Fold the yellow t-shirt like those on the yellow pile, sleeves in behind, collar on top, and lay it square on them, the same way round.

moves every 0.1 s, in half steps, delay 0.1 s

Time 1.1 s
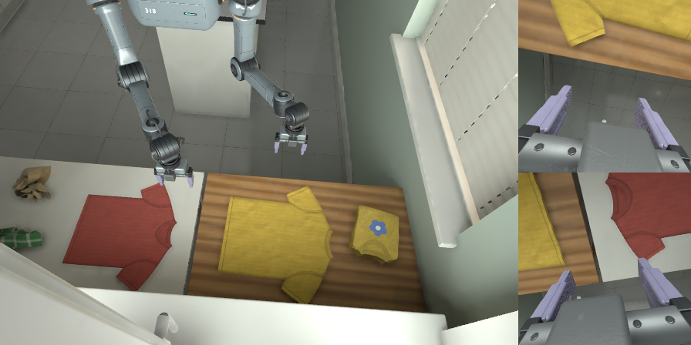C559 R436766396500600500400500505094e394716476 L540775443500600500400500505094e492735518

hold
B500500505
B500500517
B500500534
B500500549
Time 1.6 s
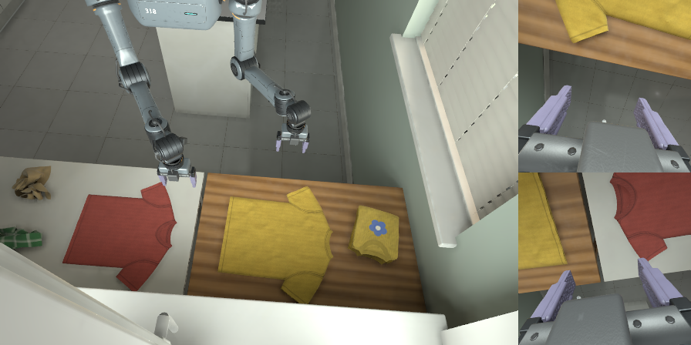C559 R440766396500600500400500502094e395716475 L543775447500600500400500502094e492735520

B500500559
B500500565
B500500568
B500500565
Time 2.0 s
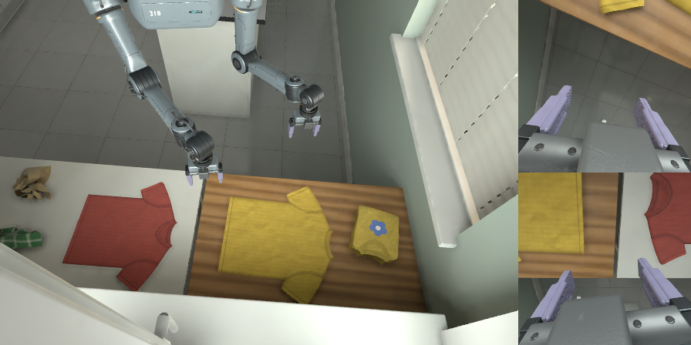C559 R465766400500600500401500483094e405716470 L556775468500600500401500483094e493735530

B500500556
B500500544
B500500529
B500500513
